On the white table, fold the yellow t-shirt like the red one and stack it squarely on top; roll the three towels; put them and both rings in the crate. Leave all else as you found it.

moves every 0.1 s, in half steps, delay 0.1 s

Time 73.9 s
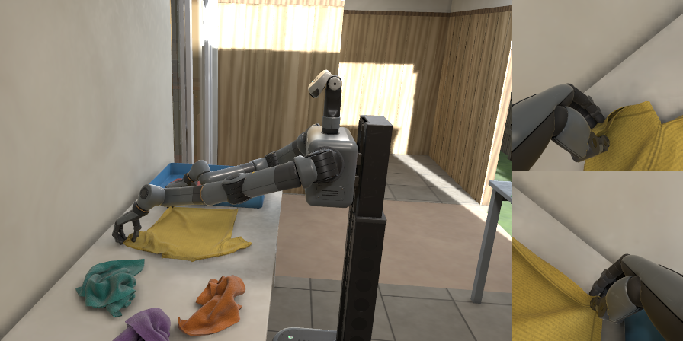C518 R409697722482598501402482509000t517544621i524557624m506557625r487552621e526650751 L382698642500600500600500491019t517470622i525435624m506433624r486436621e488631605

L504500500t503478491i499513496m500507498
L504500500t503483492i499512496m500506498r500502500
L504500498t503483492i499514495m500505499r500503500
L504500500t503483492i499515495m500505499r500504500
L504500500t503482492i499516494
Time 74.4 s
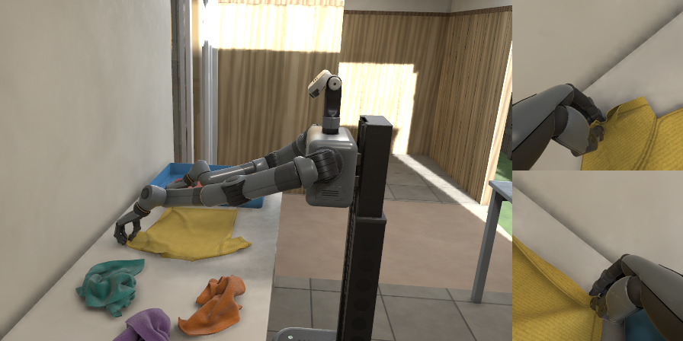C518 R408697722482598501402482509000t517544621i524557624m506557625r487552621e526650751 L383699642500600500600500491000t517455618i525440623m506441622r486439621e488632602

L506500499i499517494m500505499r500503500
Lt504481490i499518493m500506498
L504502500m500507498r500502500
L504502500t504480490i498519493r500502500
L504502500
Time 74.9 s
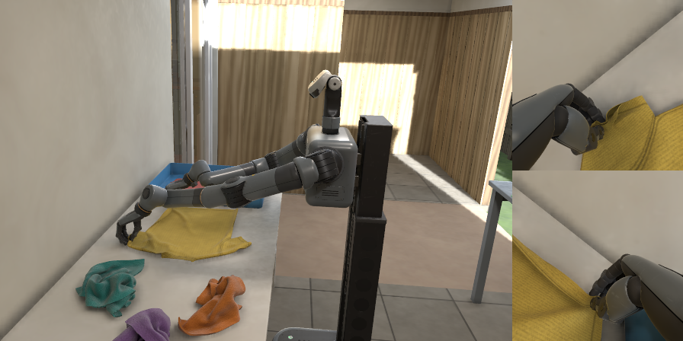C518 R408697722482598501402482509000t517544621i524557624m506557625r487552621e526650751 L384699642500600500600500491000t517454619i525440624m506442623r487443621e488632599

L504502500m500507497
Lt504478489i498520492m500508497r500502500
hold
hold
Lt504477488r500501500
Li498521491m500509496
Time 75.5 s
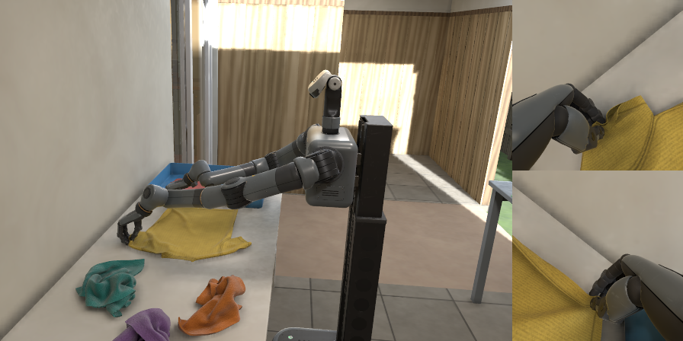C518 R409697722482598501402482509000t517544621i524557624m506557625r487552621e526650751 L385698642500600500600500491000t517454620i525441625m506442624r487447621e488632598

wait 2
R500498500500500498500 L508492499
R500496500 L514480499
R500492498500500498500 L516474497e498486458
R502492498500500498500r500499500 L518472496r500501500
R502492500500500498500 L518472498
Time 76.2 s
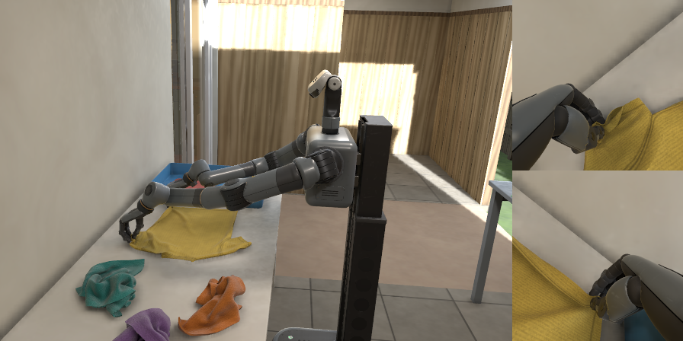C518 R408696722484599501402483509000t517544621i524557624m506557625r487552621e526649751 L387695641500600500600500491000t517455620i525441625m506442624r487447621e488631592

R502494500500500496500 L516472501
R502494500 L516472499
R502494500500500498500 L516472499
R504494500500500498500 L524478498
R506494499500500498500 L530480499
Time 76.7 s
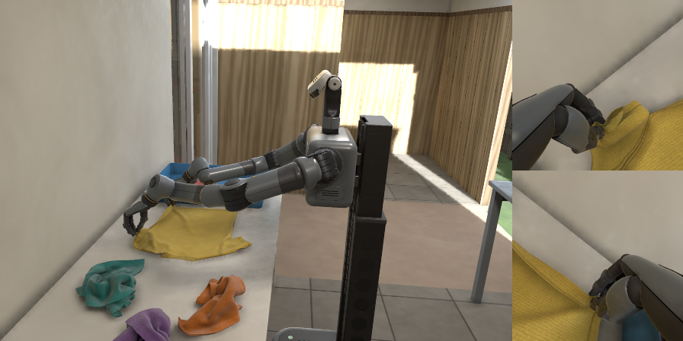C518 R409695722486599501401486509000t517544621i524557624m506557625r487551621e525648751 L391688641500600500600500491000t517455620i525441625m506442624r487448621e488629583

R508494499500500498500 L532480497
R508494499500500496500 L532480499
R508494501 L532482499
R508492501500500498500 L532484499
R508494499500500496500 L532482497
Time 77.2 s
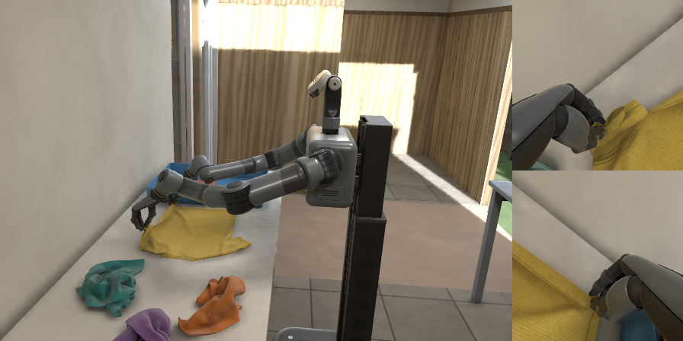C518 R411693722488599501401488509000t517544621i524557624m506557625r487551621e526647753 L400682641500600500600500491000t517455620i525441625m506442624r487448621e490628575

R508494499 L534480499
R508494499500500498500 L534480499e508488475
R510494499500500498500 L532484499
R510496499500500496500 L532496499
R508502499 L532510499
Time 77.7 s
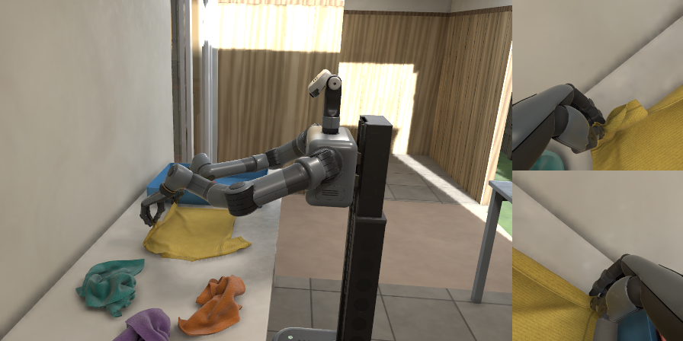C518 R413692722491600501401491509000t517544621i524557624m506557625r487551621e526646754 L409677640500600500600500491000t517455620i525441625m506442624r487448621e492626568

R508502499500500498500 L532514497
R508502501500500496500 L532516497
R510500501 L534514499
R510500499500500498500 L534514499
R510502499500500498500 L532516499
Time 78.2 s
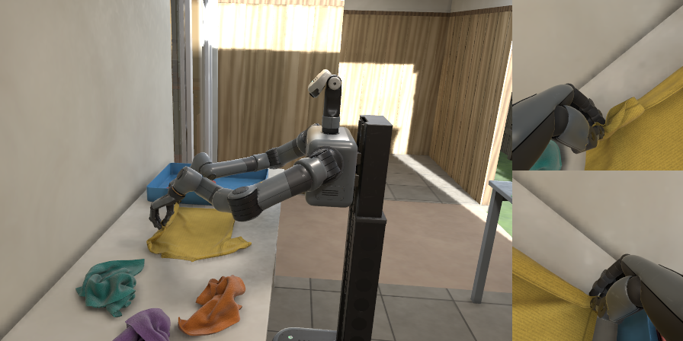C518 R416692722494600500401494509000t517544621i524557624m506557625r487551621e527646755 L417681640500600500600500491000t517455620i525441625m506442624r487448621e496628563

R508502499500500496500 L532516499
R508502499 L532514499
R508502499500500498500 L532514499e509500485
R510504499500500498500 L532522499
R510506499500500496500 L530526499
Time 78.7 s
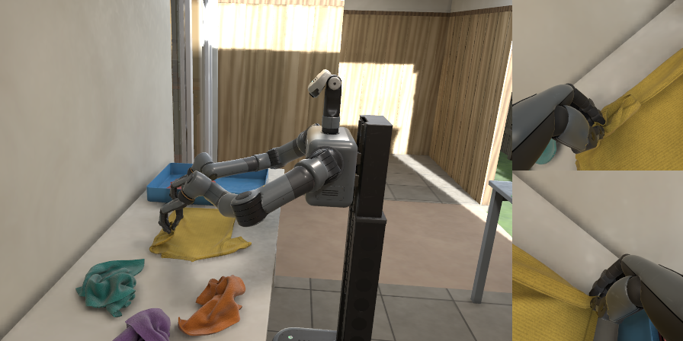C518 R418693722496600500400496509000t517544621i524557624m506557625r487551621e528646755 L426685639500600500600500491000t517455620i525441625m506443624r487448621e499630559

R508506501 L528528500
R508508501500500496500 L528528498
R510508499 L530530499
R510508499500500496500 L528528500
L518518500
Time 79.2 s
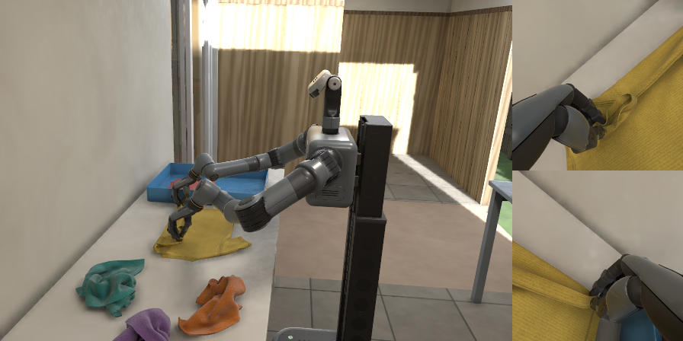C518 R421694722499600500400499509000t516544621i524557624m506557625r487551621e529647756 L434692639500600500600500491000t517455620i525441625m506442624r487448621e502634557

hold
hold
hold
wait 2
R500502500 L502502500
R500506500 L506504499
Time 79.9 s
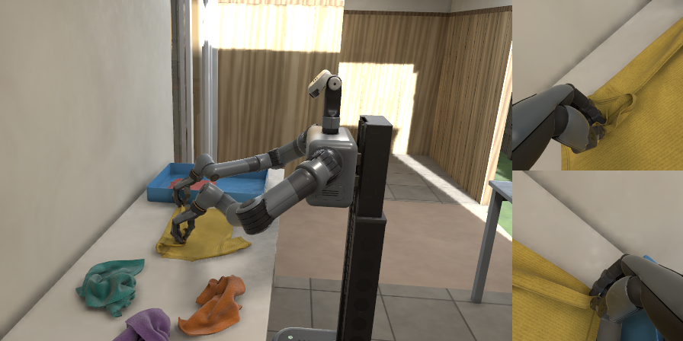C518 R421695722500600500400500509000t516544621i524557624m506557625r487551621e529647756 L436695639500600500600500491000t517455620i525441625m506443624r487448621e503635556

R502508500 L508506499
R502506500i498481492 L508506497t504479490i498519492m500508497
R502504500t503519491i499485494m500492496r500502500 L508504499t503486494i499515494m500506498
R504502500t501503499i500495498m500498498r499506500 L508502499t502489495i499513495m500505498
Rt500492502i500502500m500502500r499508500 L510500499t502494498i499510497m500503499r500498500
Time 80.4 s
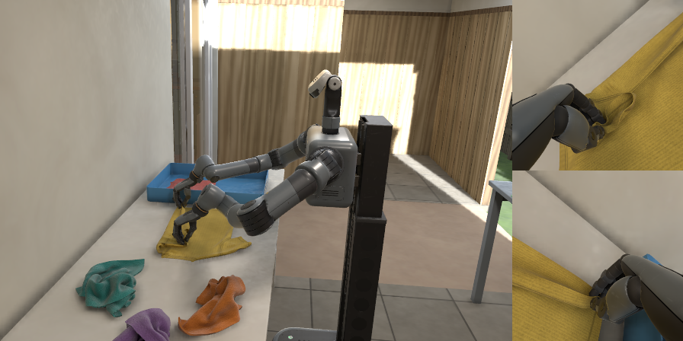C518 R422697722500600500400500509000t516544621i524557624m506557625r487552621e530647756 L438696639500600500600500491000t517455621i525441625m506443624r487448621e504636556

R504500500t500490502i500502500 L510500499t501504501i500504499m500499500r499494500
R506500499t500487502i501505500m500505500r499506500 L510500499t500512503i500498500m500497501r499492500
R506500499t500493501i500504500m500503500r500503500 L510502499i500498500
R504500500t500495500i500505500m500504500r500505500 L510502499t500513502i501494500m500495500r499494500
R504502500 L510500499t500505501i500498500m500498500r500497500
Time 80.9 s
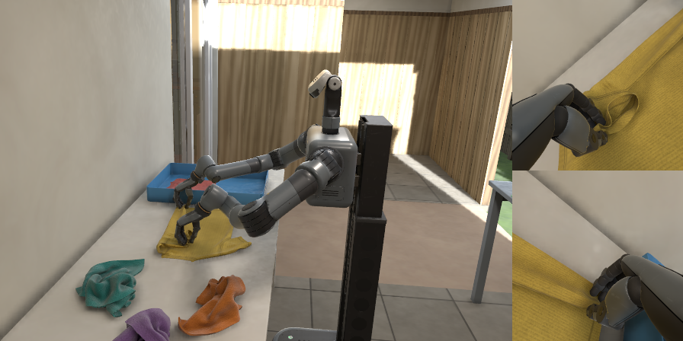C518 R423697722500600500400500509014t516531623i525561624m506562624r486561621e531647756 L441696639500600500600500491009t517466623i525440625m506440625r486440621e505636555

R506502499t500497500i500504500m500504500r500504500 L510500499t500505500i500496500m500496500r500495500
R506500499r500503500 L510500499t500501500i500498500m500498500r500498500
R506500499t500495500i500504500m500505500r500504500 L512500501t500503500i500496500m500495500r500496500
R506500499t500497500m500503500 L514500501t500501500i500498500m500498500r500499500
R506500499t500495500i500505500m500505500r500505500 L514500501t500504500i500496500m500496500r500496500
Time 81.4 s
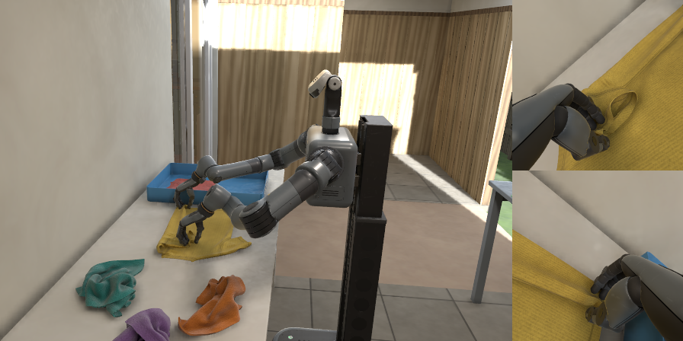C518 R424697722500600500400500509024t516527623i525567624m506567624r486567621e532648757 L443696639500600500600500491021t517472624i525434625m506434625r486434621e505636554

R506498499t500497500i500503500m500502500r500503500 L514500499t500502500i500498500m500499500r500498500
R506500499t500494500i500505500m500505500r500505500 L516500499t500505500i500496500m500495500r500495500
R508500499t500497500i500502500m500502500r500502500 L516500499t500502500i500499500m500498500r500498500e501494494
R508500501t500494500i501505500m500506500r500505500 L514500501t500505500i500496500m500495500r500495500
R506500501t500498500i500502500m500502500r500502500 L514498501t500502500i500498500m500499500r500499500
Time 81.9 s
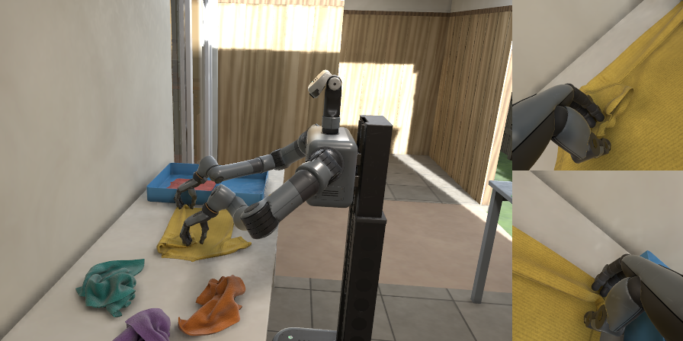C518 R426697721500600499400500509035t516521623i526572624m506573625r485573621e533648758 L447696639500600500600500491030t517476624i526430625m506430625r485430621e507636552

R506500499t501494500i501506500m500506500r499506500 L516500499t500505500i500495500m500496500r500495500
R508498499t501498500i500502500m500502500r500502500 L514498499t500502500i500498500m500499500r500499500
R508486499t500497500i500503500m500503500r500503500 L512488499t500504500i500497500m500496500r500496500
R508474499t500499500i500501500m500501500r500501500e503486512 L510474501t500502500m500498500r500499500
R508468499e503482514 L508470501t500503500i500498500m500497500r500498500
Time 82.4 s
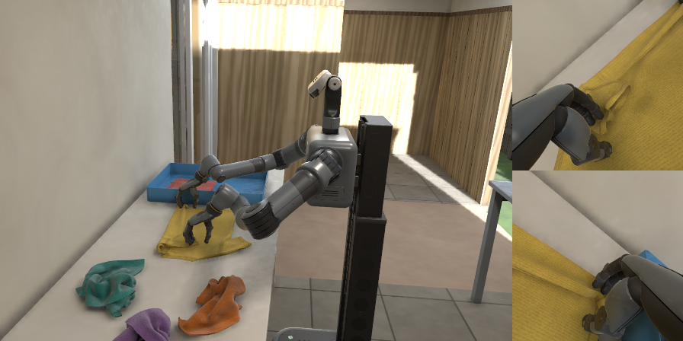C518 R428695721500600499400500509045t517516623i526578624m506578625r485578621e534648759 L451694639500600500600500491039t517481624i526426625m506425625r485425621e508636551

R510468499t500501500i500499500m500499500r500499500 L508470501
R510468497 L508470499i500498500r500498500
R510472497 L506472499
R506482499502500500500 L504484500
L502494500
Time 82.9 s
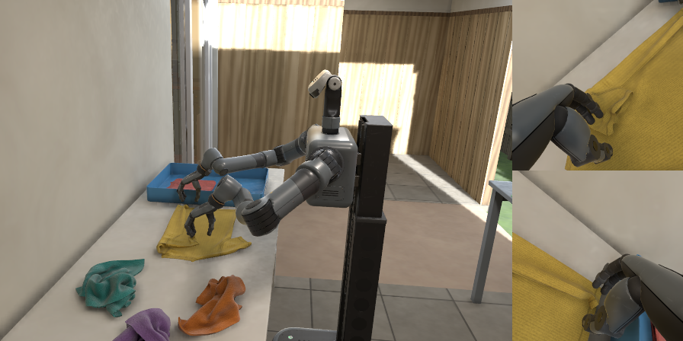C518 R430687721500600500400500509044t517516623i526577624m506577625r485577621e535644762 L453687639500600500600500491043t516483624i526423625m506423625r485423621e507633550

hold
hold
R526500498r500499500 L524500500t500499500i500501500m500501500r500501500
R554498497t500505500i500498500m500498500r500498500 L546498500r500502500
R568498498t500502500r500498500 L558498499t501495499i500503499
R568498496t500505500i500497500r500497500 L558498499t500498500i500503500m500502500r500502500e513502489
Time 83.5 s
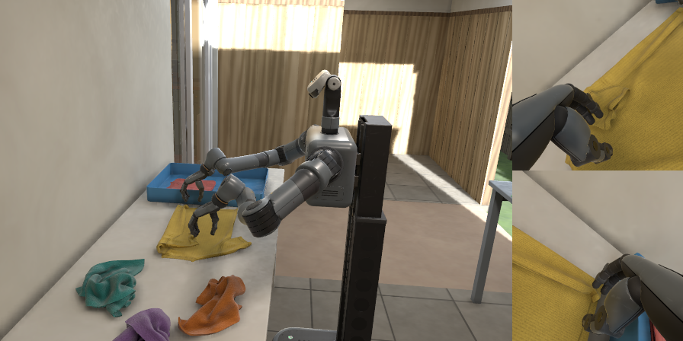C518 R436687721500600500400500509043t517517623i526577624m506577625r485577621e539644764 L458686639500600500600500491042t517482624i526424625m506424625r485424621e509633548

R564500496t501513498i499492499m500496499 L556500499t500496500r500502500e511500489
R562500497t500499500i500500501m500499500r500497500 L554498499t500491499i500505499m500503499r500503500e511502491
R564500496t500504500i500497500m500497500 L556498499t500499500i500502500m500501500
R564498496t499496501i500500501r500498500 L554498501t501494499i500505499m500503499r500502500
R556500497t500501500i500498500m500499500 L548500500t500503501i500500501m500501501e518524496
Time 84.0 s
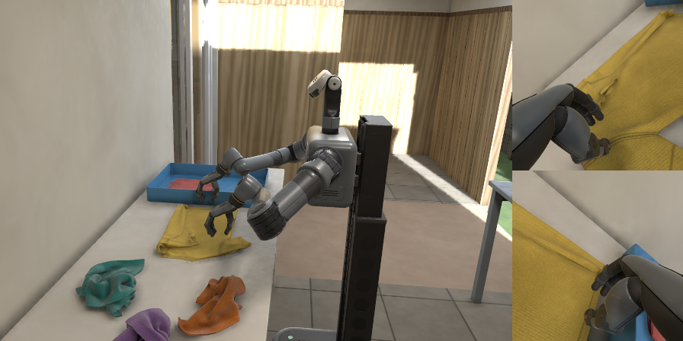C518 R453687720500600500400500509033t517523623i526572625m506574624r485573621e553642770 L473686638500600500600500491031t517475623i526429624m506427624r485427621e512634545

R544500498t500498500m500499500 L541500506500502500500t500499500m500501500e537560505
R538502497 L535500507t500503500m500501500e580618519
R540506496 L534506497t500502500m500501500e601624525
R542514498 L537516491e594592522
R544518498 L538520495e580564521
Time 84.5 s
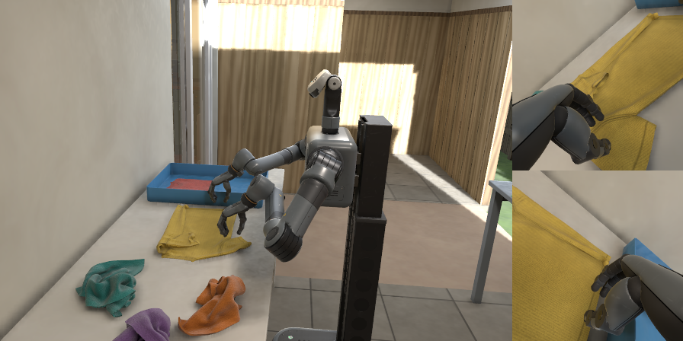C518 R466687720500600500400500509032t517523623i526571625m506572624r485572621e563639773 L484686639500600500600500490032t517476623i526429625m506428624r485428621e527654548

R542520500 L538522499e576550519
R542522500 L538522499e572538516
R542522498e533484505 L538520499e565528512
R532514497e522486504 L528514500e545516508
Re510494501
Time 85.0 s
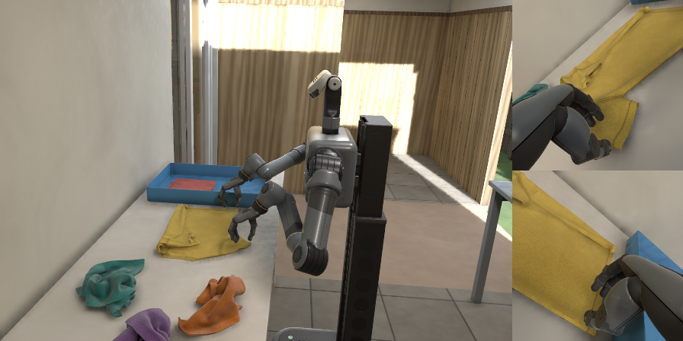C518 R478692719500600500400500509032t517522623i526571625m506572624r485572621e573636775 L494692638500600500600500491032t517477623i526429625m506429625r485428621e548667552

hold
hold
hold
hold
R502508500 L502508500
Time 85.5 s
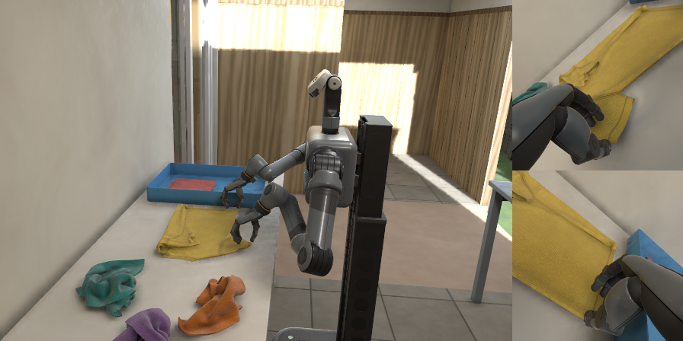C518 R479693719500600500400500510032t517522623i526571625m506572624r485572621e574635775 L495692638500600500600500491032t517477623i526429625m506429625r485428621e550667552

R504516500 L502516502
R506520499 L502520502
R504518502 L502518502
R502516502 L500514502
R502512500 L500512500
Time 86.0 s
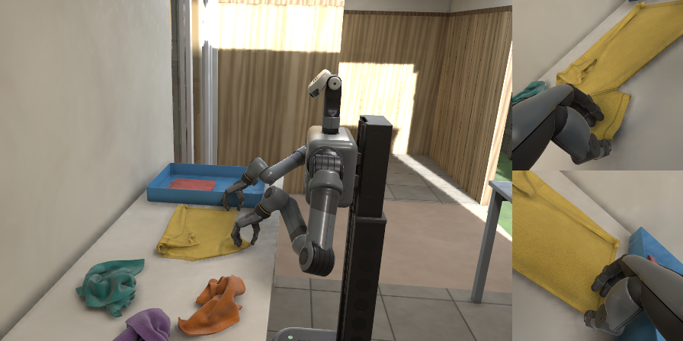C518 R480697719500600500400500509032t517522623i526571625m506572624r485572621e575637774 L496696638500600500600500491032t517477623i526429625m506429625r485428621e551667552

R500510500 L500510500
R500510500t500502500i500498500m500498500r500498500 L500510500t500498500i500502500m500502500r500502500
R498506500t500503500m500499500r501494500 L498506500t500496499i500504499r501507500
R496504500t501512498i499493498m500497499 L498506500t500499500i500503500m500502500r500502500
R496504500t502523494i499486496m500494498r500495500 L496506500t500497500i500503500r500505500
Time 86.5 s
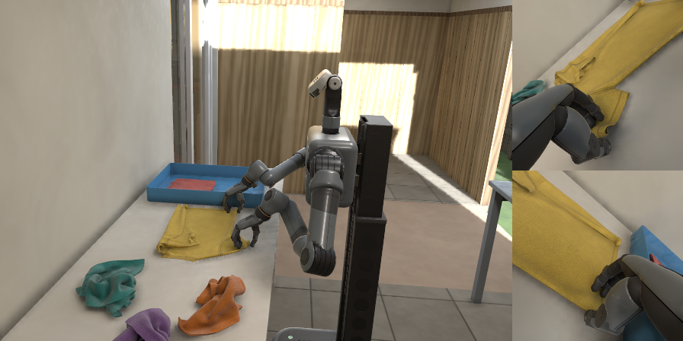C518 R480699719500600500400500509030t517524623i526570625m506570624r485569621e575639774 L496698638499600500600501491029t517476623i526430625m506430624r485431621e552667552

R496502500t503530489i499482494m500491497r500497500 L496504500t501490498i499507498m500503499
R496500500t503524490i499485495m500491498r500497500 L496504500t500498500i500503500m500504500r500502500
R496500500t502515493i499489497m500493499r500496500 L496504500t500495499i500504499m500502500r500504500
R496500500t502513494r500496500 L496504500t501485496i499509498m500505499
R494500501t502515494i499487496m500494499r500496500 L496504500t503472489i499516494m500508497r500504500
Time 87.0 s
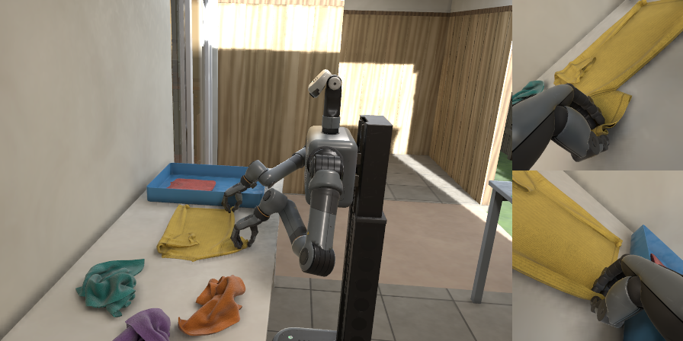C518 R479699719500600500400500509000t518545618i525559622m506561622r486563621e575639773 L495698638499600500600501491018t517470623i525437624m506434624r486436621e551667552

R494500501t502514494i499487496r500496500 L496502500t503474488i499516494m500508497r500503500
R496500500i499486495m500495499r500496500 L496502500t503481491i499513495m500507498r500503500
R496500500t502513494i499486495m500495499r500496500 L496502500i499514495r500503500
R494500501t503516493i499485495m500495499 L496500500t504481491m500505499
R494502501t503518492i499484494m500494498 L494502499t504480491i499516494m500505499r500503500
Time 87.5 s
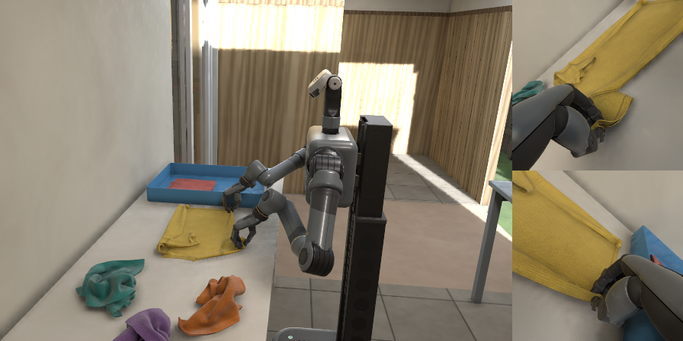C518 R478699719500600500400500509000t517545619i524558623m506558623r487556621e574640773 L494699638500600500600500491000t517457619i525442623m506442622r486441621e551668553

R496502500t503520491i499483493m500494498r500498500 L494502499i499517494m500506499
R496502500t504521489i499482492m500493497 L496502500t504479490m500506498r500503500
R494502501t504521489i498481492m500492497r500498500 L496502500t504478490i498518493m500507498
Lt504477489i498519493r500502500
Rt504522489 L496504500m500507497r500502500
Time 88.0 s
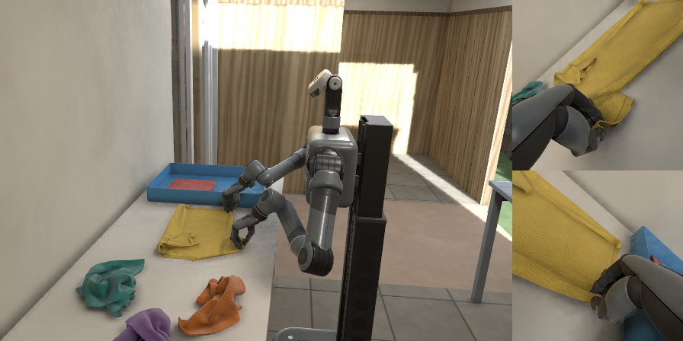C518 R477699719500600500400500509000t517545620i524557624m506557623r487554621e573640773 L493698638499600500600501491000t517457620i524442624m506443623r487445621e550668553

Ri498481492r500499500 L498504500t504476488i498520492m500508497r500502500
Rm500492497 Lr500502500
Rt504523488i498480491r500499500 Lt505475488
Rm500491496r500499500 Li498520491m500508496r500502500
Lt505474487
Lm500509496
hold
L498502500
R498498500 L492492501
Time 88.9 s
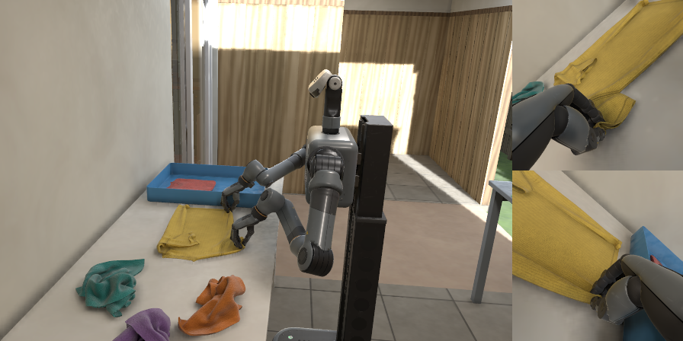C518 R477699719500600500400500509000t517545620i524557624m506556624r487552621e573640773 L492698638499600500600501491000t516457621i524443625m506444624r487449621e550668553

R494492501 L486478499
R492488501 L482468500
R494486501 L484466501i498521491
R496486500 L484468501
R496488500 L484468501e473500508
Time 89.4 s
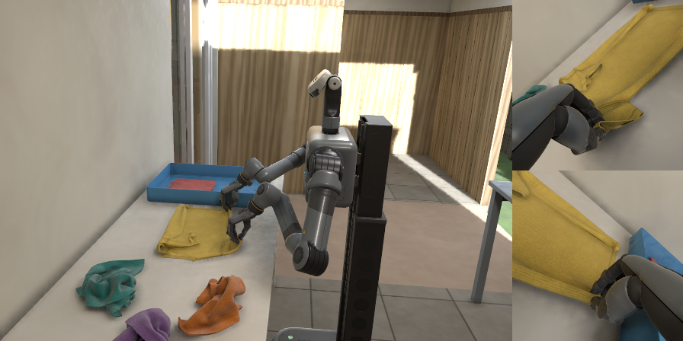C518 R475697720500600500400500509000t517545620i524557624m506556624r487552621e572640773 L489692638500600500600500491000t516457621i524443625m506444624r487449621e547668555

R494488501 L482468500t505474487
R492488499 L482468500r500501500
R490488499 L476474500
R488490499 L470478501t505473486
R486492501 L466480501i498522490
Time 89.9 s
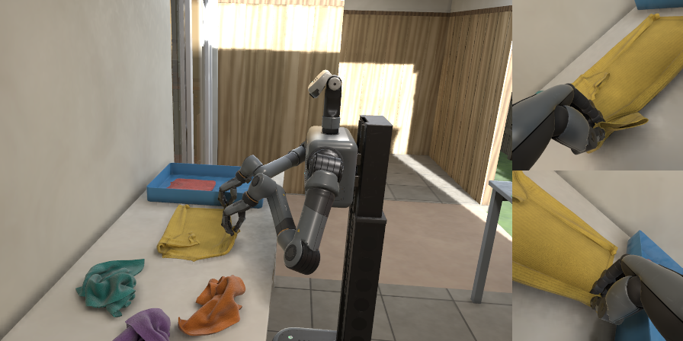C518 R473694720500600500400500509000t517545620i524557624m506556624r487552621e570639774 L483684638500600500600500491000t516457621i524443625m506444624r487450621e540668557

R486494501 L466480501
R488494501 L466482501
R488492501 L466482501
R486492499 L466480501
R486494499 L466480501
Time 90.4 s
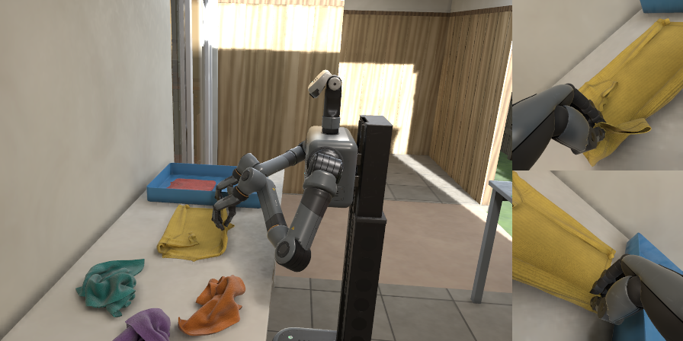C518 R470692720500600500400500509000t517545620i524557624m506556624r487552621e567639773 L474679639500600500600500491000t516457621i524443625m506444624r487450621e534668561

R486494501 L466480501
R486492501 L466480501
R488492501 L466480501
R488494499 L466484501
R486498499 L466496501e478488506
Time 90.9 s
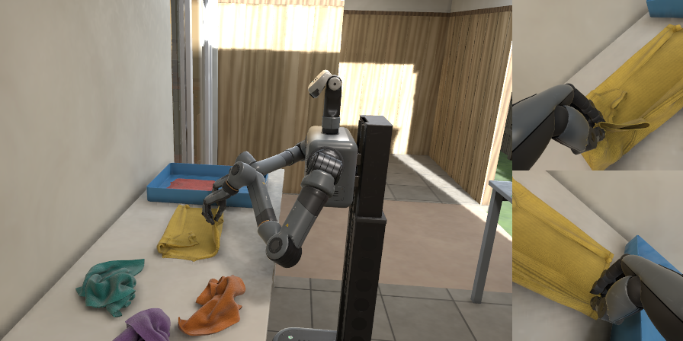C518 R466690720500600500400500509000t517545620i524557624m506556624r487552621e564640773 L465673639500600500600500491000t516457621i524443625m506444624r487450621e527667564

R486502501 L466510501
R488504501 L466516501
R488504501 L466516501
R488504501 L466516501
R488504501 L466518501
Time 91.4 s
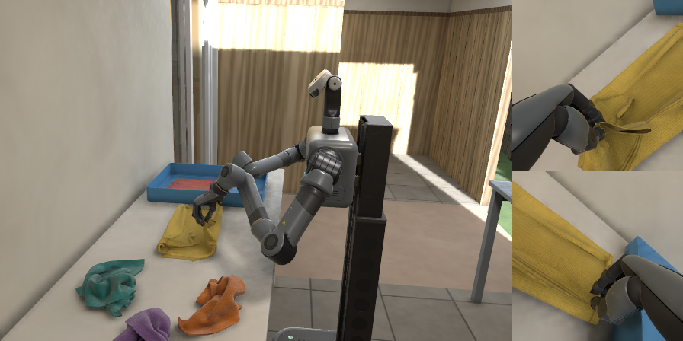C518 R462690720500600500400500509000t517545620i524557624m506556624r487552621e561641772 L455676639500600500600500491000t516457621i524443625m506444624r487450621e523665565

R488504501 L466518501
R486504501 L466516501
R486506501 L466516501
R488506501 L466516501
R490506499 L472520500
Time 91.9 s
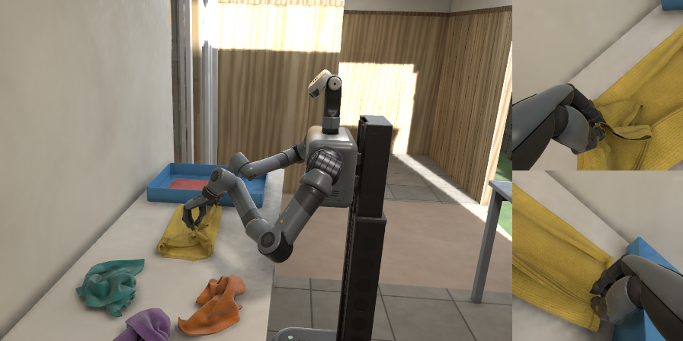C518 R459692720500600500400500509000t517545620i524557624m506556624r487552621e558643771 L446681640500600500600500491000t516457621i524443625m506444624r487450621e520664567

R492506501 L476522500
R494506501 L480524500
R494506501 L480526500
R494508499 L480526500
R494508499 L478526500
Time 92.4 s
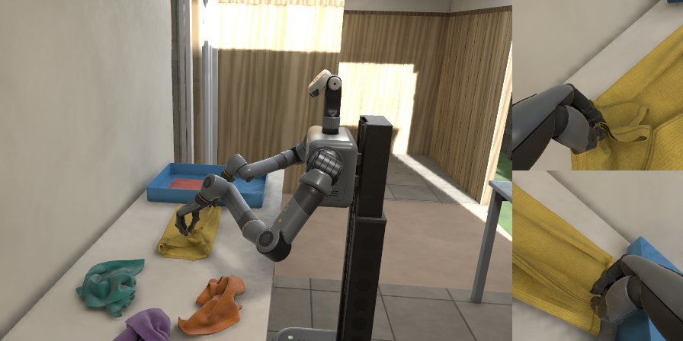C518 R457694720500600500400500509000t517545620i524557624m506556624r487552621e557644770 L440687640500600500600500491000t516457621i524443625m506444624r487450621e519664569

R492506501 L478526500
R492506501 L482524500
L490514499
L496504500
hold
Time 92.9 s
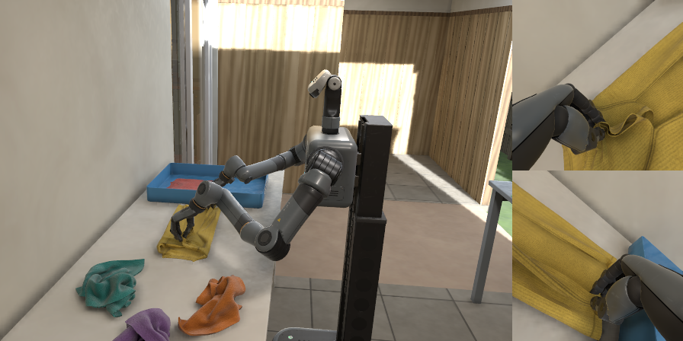C518 R455695720500600500400500509000t517545620i524557624m506556624r487552621e556645769 L435693640500600500600500491000t516457621i524443625m506444624r487450621e518664570

hold
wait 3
R496500500 L494502499
R490502501 L488502499
R488502501 L486504501
R488502499 L486504501
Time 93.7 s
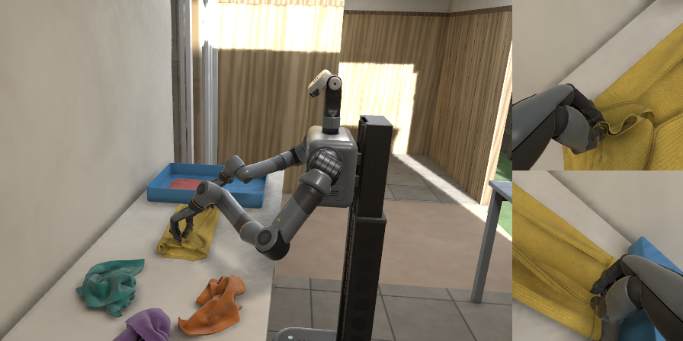C518 R454695720500600500400500509000t517545620i524557624m506556624r487552621e555646769 L434693640500600500600500491000t516457621i524443625m506444624r487450621e517664571

R488502499 L486502501e488492501
R490502501 L488502499
R494500501 L492502499
hold
hold
